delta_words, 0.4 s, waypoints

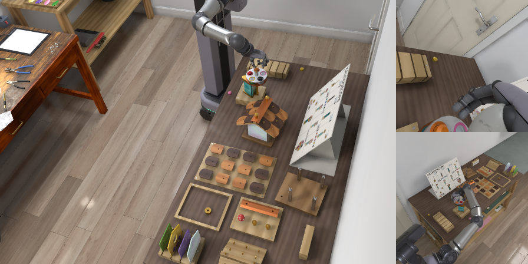R 114 1336 1475, 0 100 0, 99 0 14, 28, tips 12 19 105, 20 59 105, 6 59 106, -8 34 53. Base. Camera 1527, -10 77 63, 99 13 0

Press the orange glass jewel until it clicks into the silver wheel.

R right 9 down 1 away 1 open 1t500500500i500500500m500500500r500500502 B500500500
